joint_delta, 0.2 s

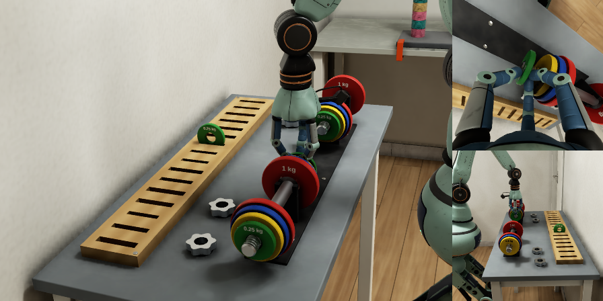R joints -19 4 134 -5 34 -66, 291 106 107, -1 1 -100, 2 100 1, 10, tips 0 -19 146, 9 5 143, -7 7 145. Torso joints 245. Base. Camera 0 1163 635, 35 -84 -42, -93 -36 -6

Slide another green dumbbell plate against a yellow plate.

R500482496502521498536t500484501i521513503m477512501 B500500500
